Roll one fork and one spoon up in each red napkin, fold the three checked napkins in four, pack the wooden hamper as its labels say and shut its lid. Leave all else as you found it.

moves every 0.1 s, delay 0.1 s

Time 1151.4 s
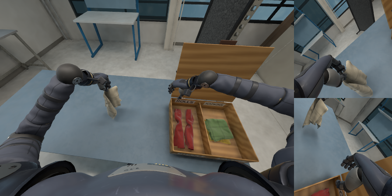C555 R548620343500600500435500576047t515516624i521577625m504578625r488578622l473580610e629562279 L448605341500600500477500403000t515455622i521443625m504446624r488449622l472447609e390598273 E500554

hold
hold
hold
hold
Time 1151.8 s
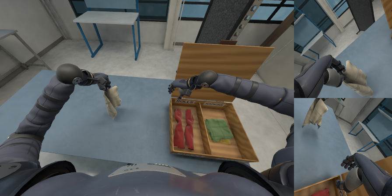C555 R548620343500600500435500576047t515516624i521577625m504578625r488578622l473580610e629562279 L448605341500600500477500403000t515455622i521443625m504446624r488449622l472447609e390598273 E500554

hold
hold
hold
hold
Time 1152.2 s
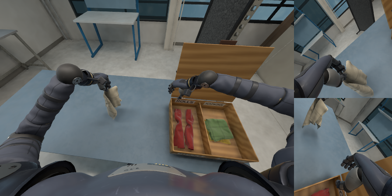C555 R548620343500600500435500576047t515516624i521577625m504578625r488578622l473580610e629562279 L448605341500600500477500403000t515455622i521443625m504446624r488449622l472447609e390598273 E500554

hold
hold
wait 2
L501500500
R498501500500499500500 L503500502500503500500
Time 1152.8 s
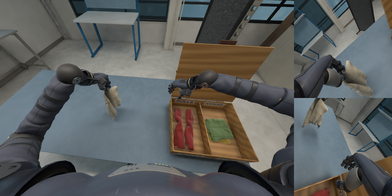C555 R548620343500600500435500576047t515516624i521577625m504578625r488578622l473580610e629562279 L448605341500600500477500403000t515455622i521443625m504446624r488449622l472447609e390598273 E500554

R497502501500498500500 L507500504500507500500
R496504501500498500500 L509501505500509500500
R496504501500497500500 L510501505500510500500
R495504501500497500500 L511501505500511500500
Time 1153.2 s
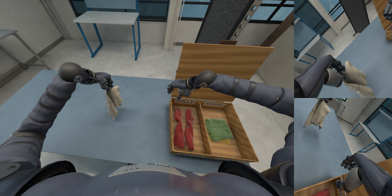C555 R547622344500600500433500574047t515516624i521577625m504578625r488578622l473580610e629563280 L451605343500600500467500406000t515455622i521443625m504446624r488449622l472447609e391598274 E500554

R494504501500497500500 L512500506501512500500
R493505501500496500500 L512500506501513500500
R494505501500496500500t500501500i500499500m500499500r500499500l500499500 L512501507500514500500
R494505502500496500500 L513502507500515499500
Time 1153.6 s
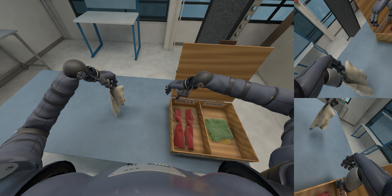C555 R544624344500600500429500570047t515516624i521577625m504578625r488578622l473580610e627564282 L456606346500600500450500413000t515455622i521443625m504446624r488449622l472447609e393598277 E500554

R493505502500496500500 L514501507500515499500
R493506501500496500500 L514501507500515500500
R493506501500496500500 L514501508500516500500
R493506501500496500500 L513502507500517500500
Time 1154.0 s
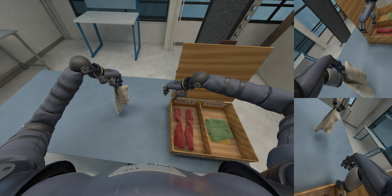C555 R541626345500600500425500566045t515517624i521577625m504577625r488577622l473579610e625565285 L462606349500600500432500427000t515455622i521443625m504446624r488449622l472447609e396597282 E500554

R493506501500496500500 L514502507500517500500
R493506502500496500500 L514501508501517500500
R493505502500495500500t500501500i500499500 L514501508501517500500
R494505501500496500500m500499500 L513501507500517500500
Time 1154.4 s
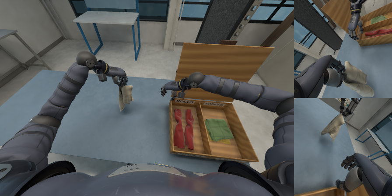C555 R539628346500600500421500562045t515517624i521577625m504577625r488577622l473579610e623566287 L467607352500600500417500444000t516455622i521443625m504446624r488449622l472447609e401596288 E500554

R494505501500496501500 L513502507500518500500
R494505501500496501500 L512502507500518500500
R494505502501497500500 L512502507500517499500
R494504501501497500500 L512502507500517499500
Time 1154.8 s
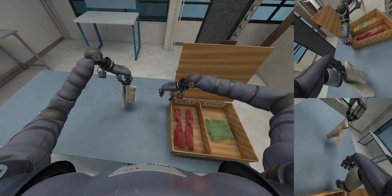C555 R536631346500600500417500556043t515518624i521576625m504576625r488577622l473579610e621568289 L474608355500600500404500471000t516455622i521443625m504446624r488449622l472447609e406594294 E500554

R495503500500497500500r500499500l500499500 L511502507500517500500
R496503501500497500500 L511501507500517500500
R497503501500498500500 L512502506500517500500
L511501506501517500500
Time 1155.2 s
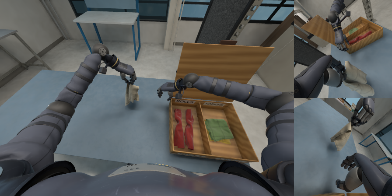C555 R534632347500600500415500552043t515518624i521576625m504576625r488577622l473578610e619569291 L479609358500600500400500496000t516455622i521443625m504446624r488449622l472447609e413592300 E500554

L510502506500516500500
L509502506500516500500
L509501505500515500500
L508501505500514500500
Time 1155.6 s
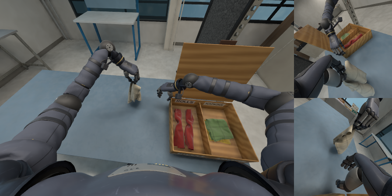C555 R533633347500600500415500552043t515518624i521576625m504576625r488577622l473578610e619569291 L483610361500600500402500521000t516455622i521443625m504446624r488449622l472447609e421588306 E500554

L507502505500514501500
L507502504501513501500
L507501504501512500500
L506501504500512500500
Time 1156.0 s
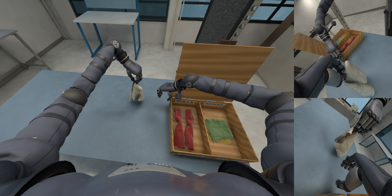C555 R533633347500600500415500552043t515518624i521576625m504576625r488577622l473578610e619569291 L486611362500600500408500538000t516455622i521443625m504446624r488449622l472447609e428584310 E500554

L505501503500511500500
L505501502500510500500
L503501502500508500500e507490505
L501504498
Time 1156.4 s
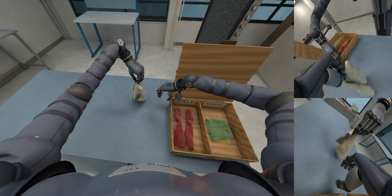C555 R533633347500600500415500552043t515518624i521576625m504576625r488577622l473578610e619569291 L489611364500600500416500554000t516455622i521443625m504446624r488449622l472447609e434580313 E500554

L498508494500501500500e491503497
L496512490e488508494
L495512488
L495513487
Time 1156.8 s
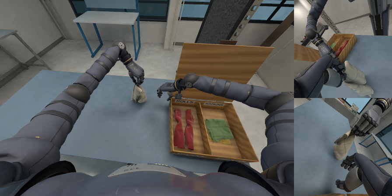C555 R533633347500600500415500552043t515518624i521576625m504576625r488577622l473578610e619569291 L488615361500600500417500556000t516455622i521443625m504446624r488449622l472447609e432581313 E500554

L495514486
L494514485
L494515483
L493515482
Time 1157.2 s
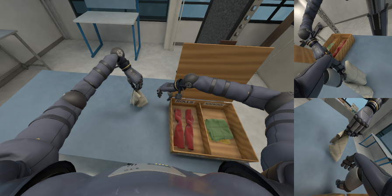C555 R533633347500600500415500552043t515518624i521576625m504576625r488577622l473578610e619569291 L485621355500600500417500556000t516455622i521443625m504446624r488449622l472447609e426587308 E500554

L493515481500499500500
L493515480
L492515479499499500500
L491515478499499500500
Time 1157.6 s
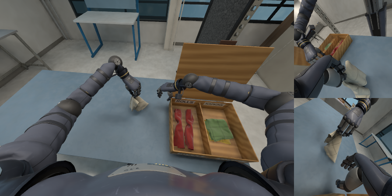C555 R533633347500600500415500552043t515518624i521576625m504576625r488577622l473578610e619569291 L482628347500600500417500555000t516455622i521443625m504446624r488449622l472447609e420593302 E500554

L491515478
L491514478500499500500
L491513478
L491512478500499500500
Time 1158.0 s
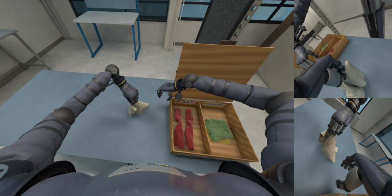C555 R533633347500600500415500552043t515518624i521576625m504576625r488577622l473578610e619569291 L478634337500600500416500554000t516455622i521443625m504446624r488449622l472447609e412598295 E500554

L491512477
L491511478
L492510478
L492509479499499500500
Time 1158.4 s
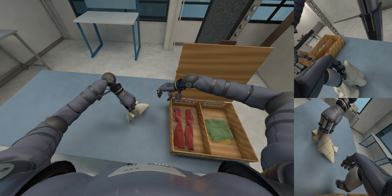C555 R533633347500600500415500552043t515518624i521576625m504576625r488577622l473578610e619569291 L474639328500600500415500553000t516455622i521443625m504446624r488449622l472447609e406602287 E500554

L492509479
L492508480
L493507481
L493506483
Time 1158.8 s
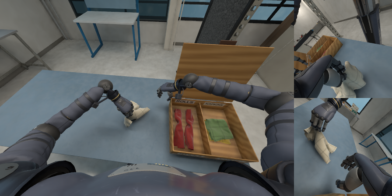C555 R533633347500600500415500552043t515518624i521576625m504576625r488577622l473578610e619569291 L471643319500600500415500553000t516455622i521443625m504446624r488449622l472447609e400603279 E500554

L494505484500499500500
L495504486
L495504488
L497502493
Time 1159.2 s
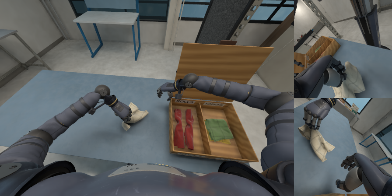C555 R533633347500600500415500552043t515518624i521576625m504576625r488577622l473578610e619569291 L468645313500600500414500552000t516455622i521443625m504446624r488449622l472447609e395603274 E500554

hold
L500500500
hold
hold
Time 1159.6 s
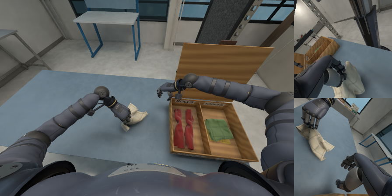C555 R533633347500600500415500552043t515518624i521576625m504576625r488577622l473578610e619569291 L468645311500600500414500552000t516455622i521443625m504446624r488449622l472447609e394603272 E500554

hold
R499500500
R499500500
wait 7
R495504500 L498502498
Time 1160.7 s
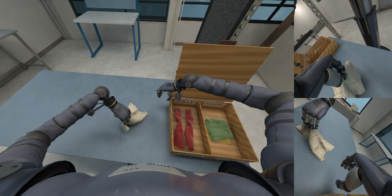C555 R533633347500600500415500552043t515518624i521576625m504576625r488577622l473578610e619569291 L468645311500600500414500552000t516455622i521443625m504446624r488449622l472447609e394603272 E500554

R489508501t500499500i500501500m500501500r500501500l500501500 L496505496
R485511501500501500500 L495507495
R483512501 L494508494500499500500
R481514501500501500500i500501500r500501500 L493509493
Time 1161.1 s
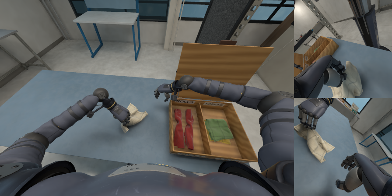C555 R528637347500600500415500553045t515517624i521576625m504577625r488577622l473579610e616571293 L466648310500600500414500552000t516455622i521443625m504446624r488449622l472447609e393603270 E500554

R479515501500501500500t500499500i500501500m500501500r500501500l500501500e483508512 L492509493500499500500
R477516501500502500500i500501500 L492510493
R476515501t500498500i500501500m500501500r500501500l500502500 L492510492500499500500
R475517500501501500500i500501500m500501500r500501500 L492510492
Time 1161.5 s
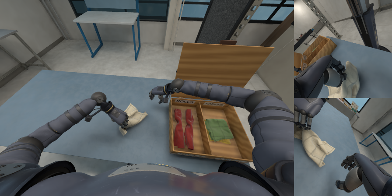C555 R519643348500600499416500555046t515516624i521577625m504578625r488578622l473580610e609575298 L463652307500600500414500550000t516455622i521443625m504446624r488449622l472447609e390602266 E500554

R475517500501502500500i500501500m500501500r500501500 L492510493
R474517501i500501500r500501500 L493509493500499500500
R474516501500502500500t500499500i500501500m500501500r500501500 L494508494
R473516500500502500500 L495507495
